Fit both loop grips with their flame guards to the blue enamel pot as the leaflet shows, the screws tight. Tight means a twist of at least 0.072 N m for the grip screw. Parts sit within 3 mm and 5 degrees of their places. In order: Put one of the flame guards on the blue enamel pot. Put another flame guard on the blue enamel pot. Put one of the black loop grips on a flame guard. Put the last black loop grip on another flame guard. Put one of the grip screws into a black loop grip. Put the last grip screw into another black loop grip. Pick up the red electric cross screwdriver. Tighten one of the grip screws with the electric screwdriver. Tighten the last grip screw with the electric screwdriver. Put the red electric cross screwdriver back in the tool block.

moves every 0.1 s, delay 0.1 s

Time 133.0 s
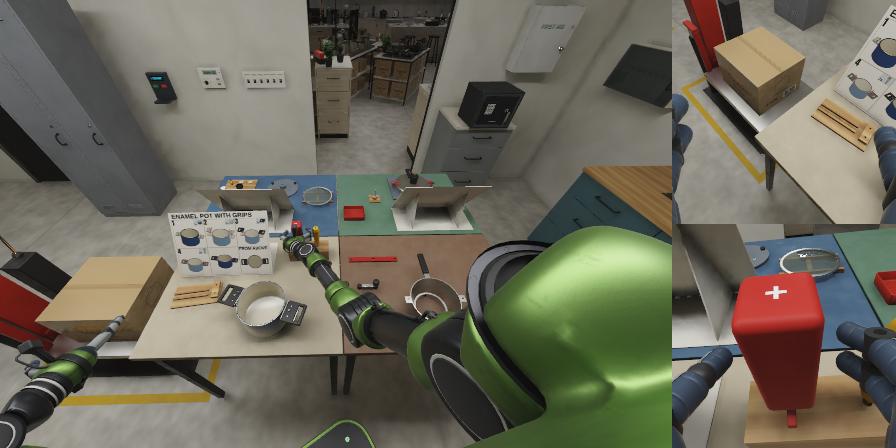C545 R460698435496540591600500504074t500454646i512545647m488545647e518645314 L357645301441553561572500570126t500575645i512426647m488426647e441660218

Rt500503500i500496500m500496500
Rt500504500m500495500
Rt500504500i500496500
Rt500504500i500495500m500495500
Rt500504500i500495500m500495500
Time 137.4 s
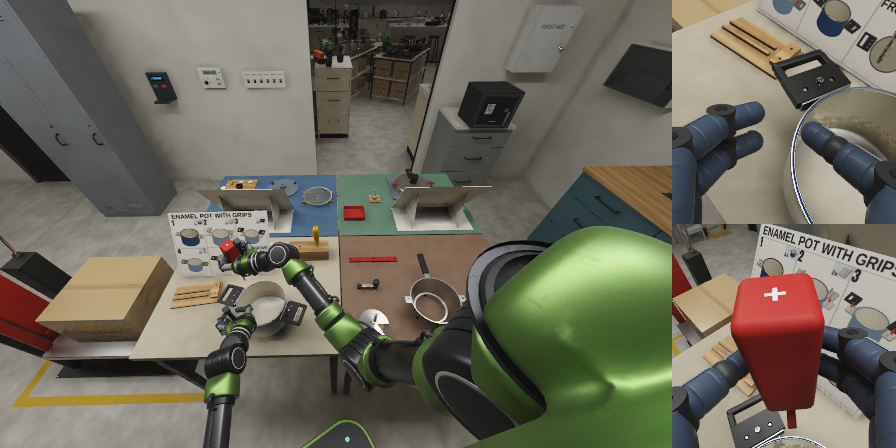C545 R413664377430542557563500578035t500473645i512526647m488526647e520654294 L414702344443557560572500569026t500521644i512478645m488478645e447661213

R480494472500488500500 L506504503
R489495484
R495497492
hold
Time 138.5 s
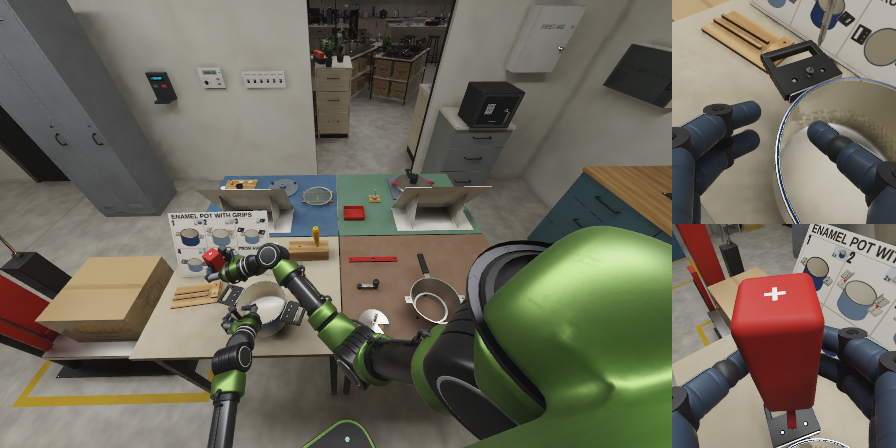C545 R406662368423543548552500585035t500473645i512526647m488526647e517653295 L416704345444557560573500569033t500526646i512475646m488475646e447661214

hold
L501508498499499499500
L501516497
L501524496499498500500
L501527497500499500500
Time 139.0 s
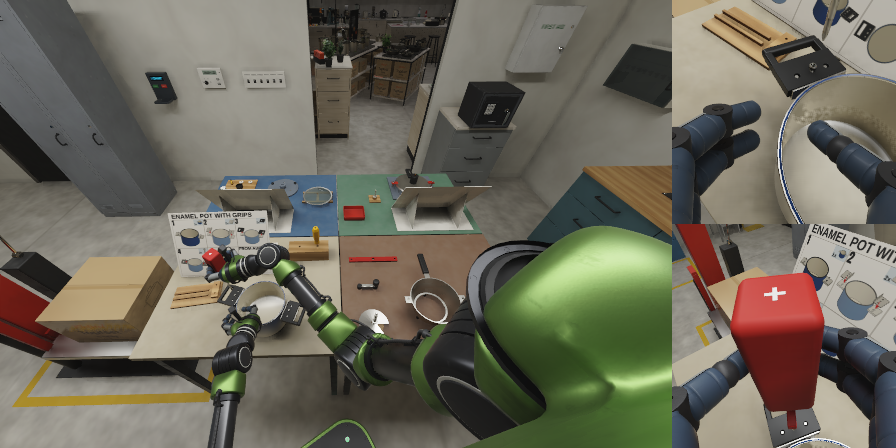C545 R406662368423543548553500585035t500473645i512526647m488526647e517653295 L416707345444558559572500569033t500526646i512475646m488475646e447661215

L501524498
L500518499
L500509499
hold
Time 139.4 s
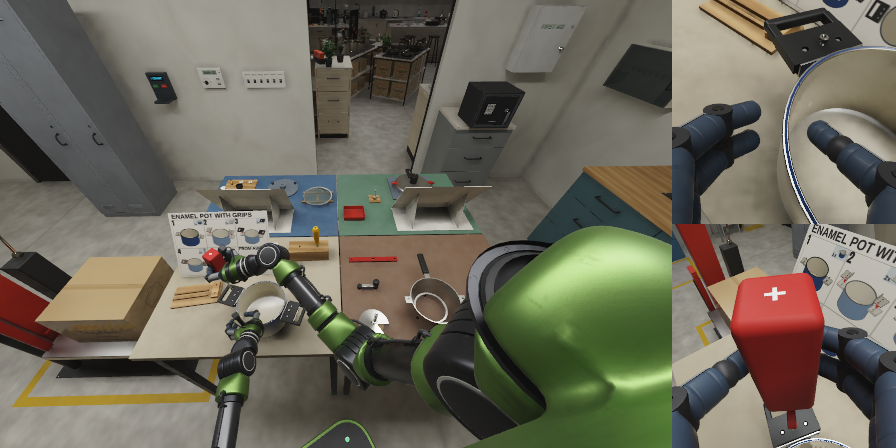C545 R406662368423543548553500585035t500473645i512526647m488526647e517653295 L416715344443558558572500570033t500526646i512475646m488475646e447661216

L501500499
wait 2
Lt500495500i500505500m500505500
hold
Lt500495500i500505500m500505500
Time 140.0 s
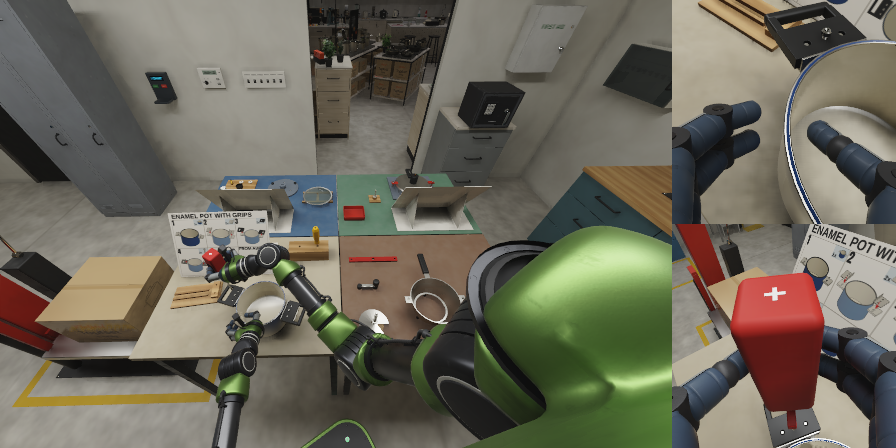C545 R406662368423543548553500585035t500473645i512526647m488526647e517653295 L416716344443558559572500570031t500525646i512476646m488476646e447660216

Rt500523492 Lt500495500i500505500m500505500
Lt500495500i500505500m500505500
Lt500495500i500505500m500505500
Lt500495500i500505500m500505500
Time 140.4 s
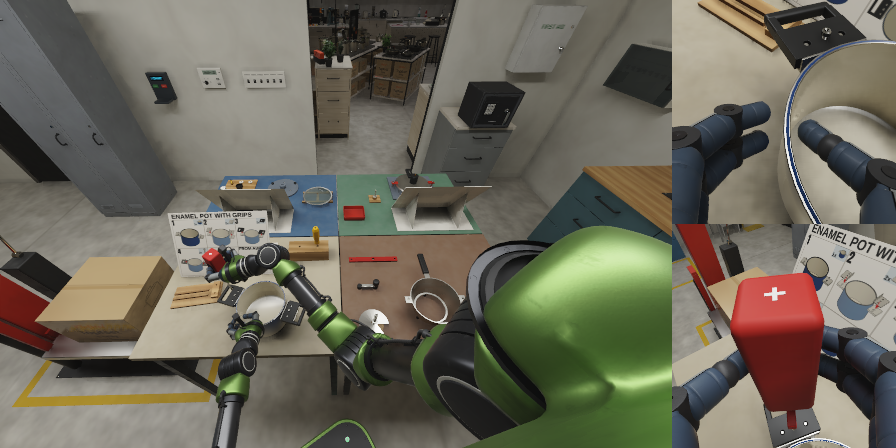C545 R406662368423543548553500585035t500473645i512526647m488526646e517653295 L416716344443558559572500570018t500518646i512483646m488483646e447660216

Lt500495500i500505500m500505500
Lt500495500i500505500m500505500
Lt500495500i500505500m500505500
Lt500499500i500505500m500505500
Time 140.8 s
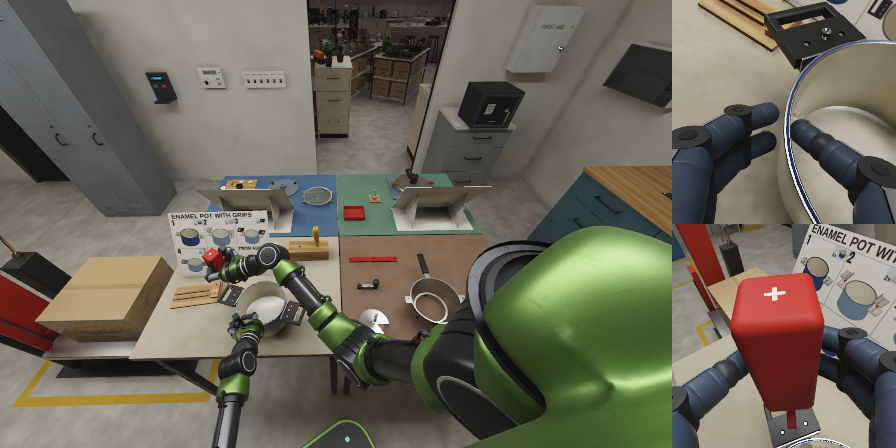C545 R406662368423543548553500585035t500473645i512526647m488526646e517653295 L416716344443558559572500570007t500512646i512488647m488488647e447660216

Lt500500499i500505500m500505500
Lt500497499i500501500m500501500
Lt500491497i500504498m500504498
Lt500484493i500509495m500509495
Lt500478488i500514492m500514492
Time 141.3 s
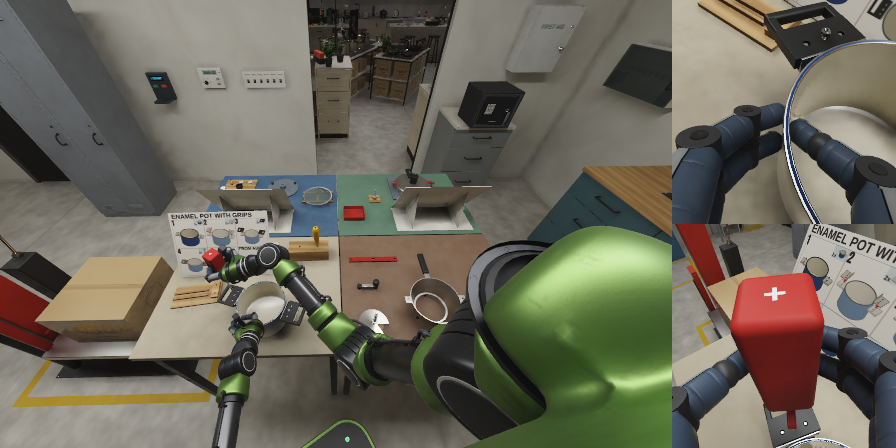C545 R406662368423543548553500585035t500473645i512526647m488526646e517653295 L416716344443558559572500570000t500511646i512494646m488493647e447661216

hold
Lm500514493
R501501498 Lt500480490i500513494
R500507498
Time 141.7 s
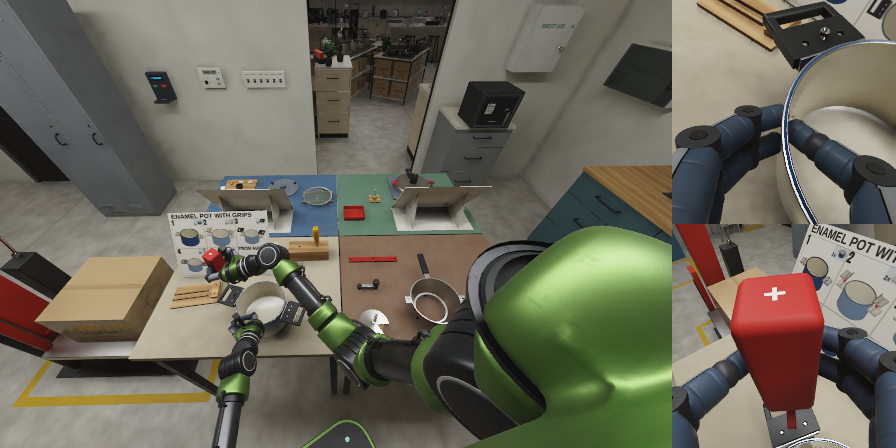C545 R406662368423543548553500585035t500473645i512526647m488526646e517653295 L416716344443558559572500570000t500509645i512495645m488494646e447660216

R500514498
R500517498
R500516498
R500511499
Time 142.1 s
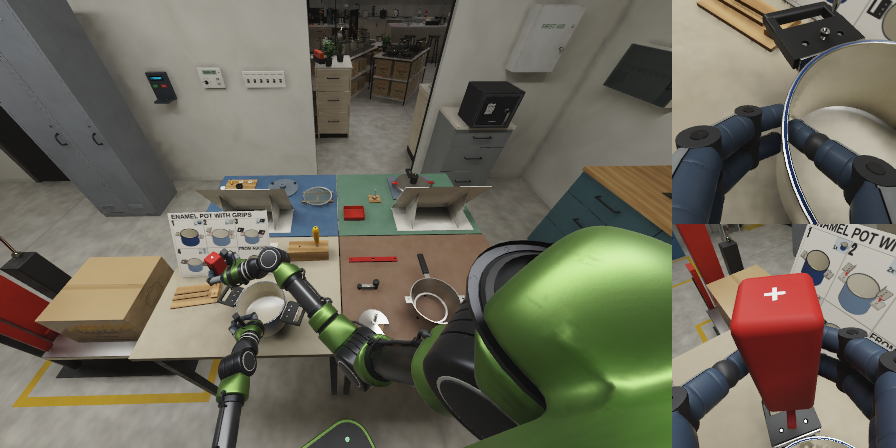C545 R405667368423543548552500585035t500473645i512526647m488526646e518653294 L416716344443558559572500570000t500509645i512495645m488494646e447660216

R500507498
hold
hold
hold
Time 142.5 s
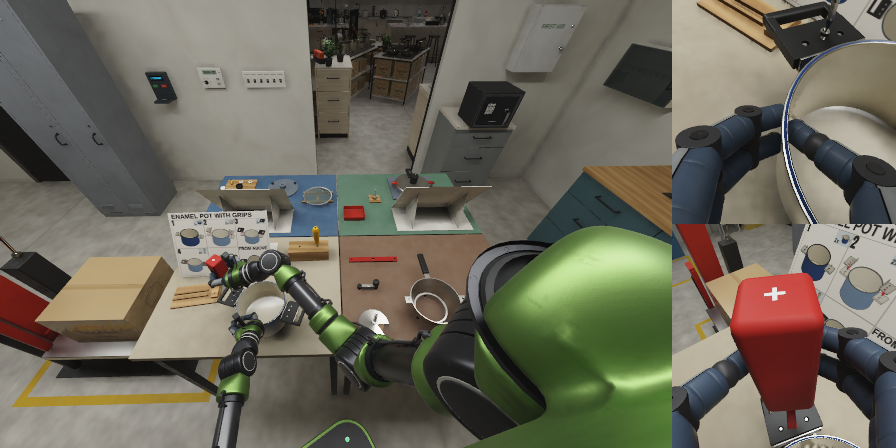C545 R405670368423543548552500585035t500473645i512526647m488526646e518653294 L416716344443558559572500570000t500509645i512495645m488494646e447660216

R501500499
R501502499
R501503499
R501503498
R501503498
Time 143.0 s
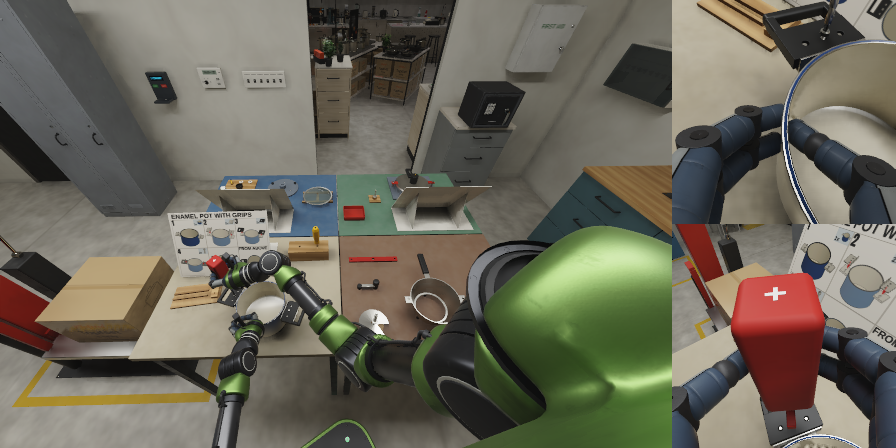C545 R405671368423543548552500585035t500473645i512526647m488526646e518653294 L416716344443558559572500570000t500509645i512495645m488494646e447660216

R501504498
hold
hold
hold
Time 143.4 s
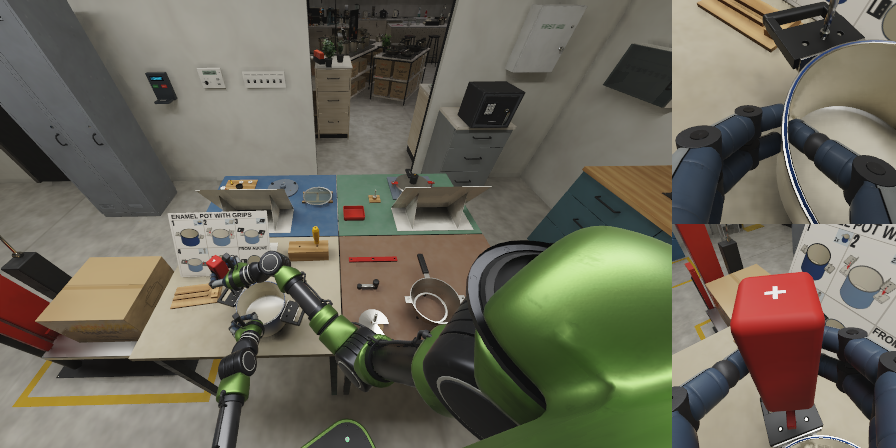C545 R405671368423542548553500585035t500473645i512526647m488526646e518653294 L416716344443558559572500570000t500509645i512495645m488494646e447660217

hold
hold
R501504498
hold
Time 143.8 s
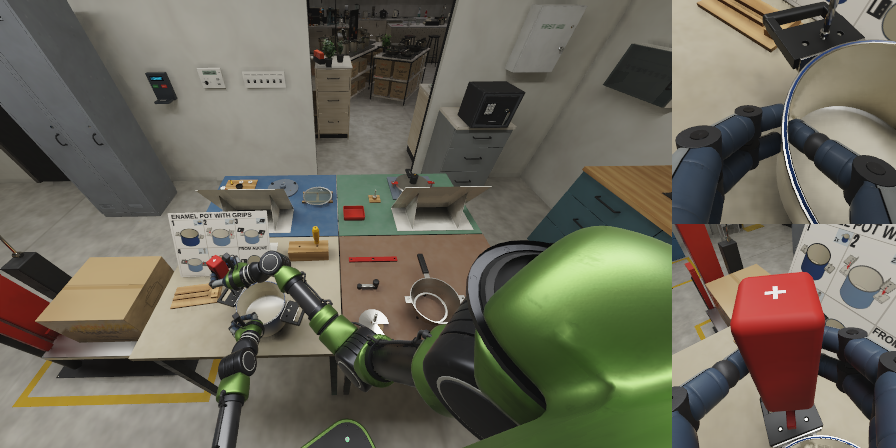C545 R405671368423542548553500585035t500473645i512526647m488526646e518653294 L416716344443558559572500570000t500509645i512495645m488494646e447661217

hold
hold
R500504498t500523493m500479492
hold
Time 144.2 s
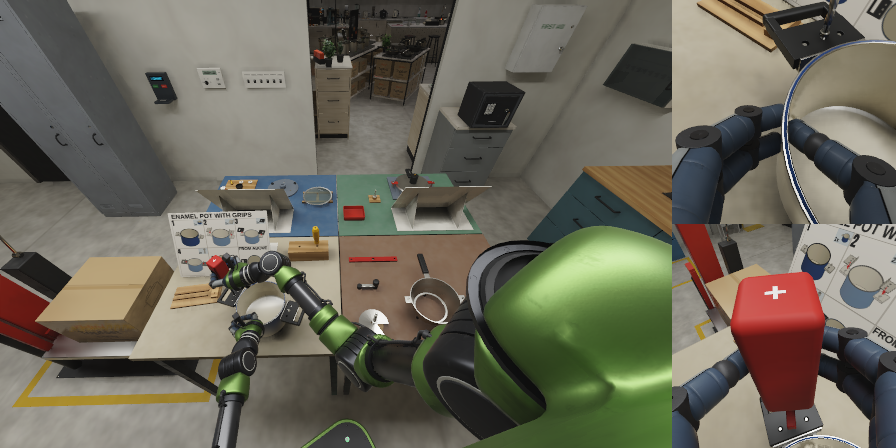C545 R405671368423542548553500585035t500473645i512526647m488526646e518653294 L416716344443558559572500570000t500509645i512495645m488494646e447660217

hold
hold
R501504498
hold
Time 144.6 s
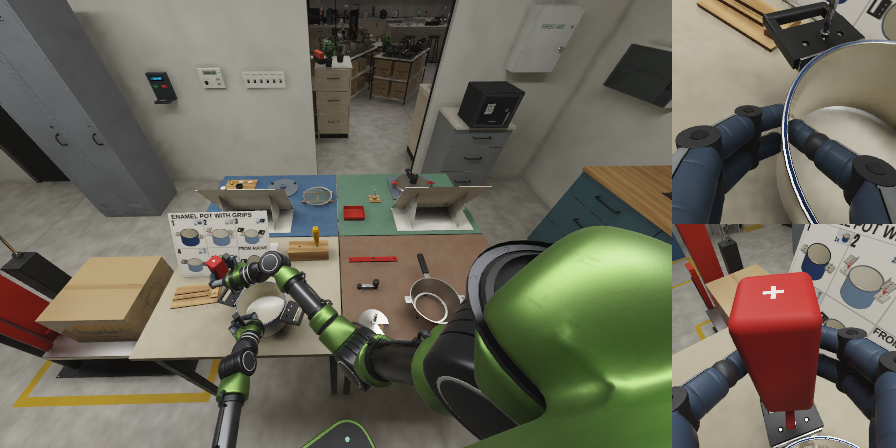C545 R405672368423542548553500585035t500473645i512526646m488526646e517653295 L416716344443558559572500570000t500509645i512495645m488494646e447660217

hold
hold
hold
hold
